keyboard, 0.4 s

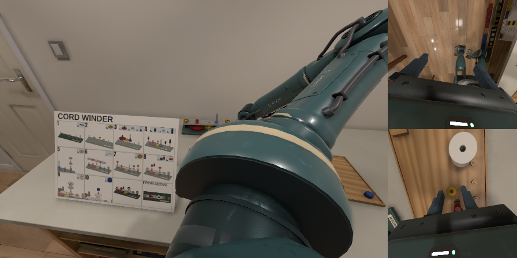R 252 443 440, 30 95 -4, -15 0 -99, 41. L -374 153 -242, 0 100 0, 41 0 91, 110. Base. Head -66 34. Camera 491, 0 56 83, 100 0 0

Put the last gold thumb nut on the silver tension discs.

R> d1 f13 w4
